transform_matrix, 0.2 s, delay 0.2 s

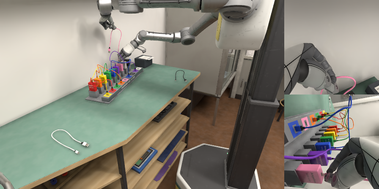R 781 -186 948, 71 14 -69, -7 99 13, 0, tips 17 42 133, 18 57 136, 7 48 67, -11 46 60. L 794 -171 1177, -21 -53 -82, -93 37 0, 0, tips 19 -47 124, 20 -57 125, 7 -48 68, -11 -46 60. Base. Camera 151 986 1373, 32 -82 -48, -94 -34 -4
right matrix: -0.698 -0.074 0.712 0.781 0.041 0.989 0.143 -0.186 -0.715 0.129 -0.687 0.948; gripper: 0.000; thumb: 0.017 0.042 0.133; index: 0.018 0.057 0.136; middle: 0.007 0.048 0.067; ring: -0.011 0.046 0.060
left matrix: -0.305 -0.929 -0.211 0.794 -0.761 0.371 -0.532 -0.171 0.572 -0.002 -0.820 1.177; gripper: 0.000; thumb: 0.019 -0.047 0.124; index: 0.020 -0.057 0.125; middle: 0.007 -0.048 0.068; ring: -0.011 -0.046 0.060
base: 0.000 0.000 0.000

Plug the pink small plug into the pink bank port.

right matrix: -0.835 -0.045 0.549 0.781 0.043 0.988 0.146 -0.186 -0.549 0.146 -0.823 0.956; gripper: 0.001; thumb: 0.021 0.078 0.114; index: 0.026 0.019 0.113; middle: 0.007 0.049 0.068
left matrix: -0.306 -0.928 -0.211 0.794 -0.761 0.372 -0.532 -0.171 0.573 -0.002 -0.820 1.184; thumb: 0.024 -0.081 0.102; index: 0.027 -0.028 0.100
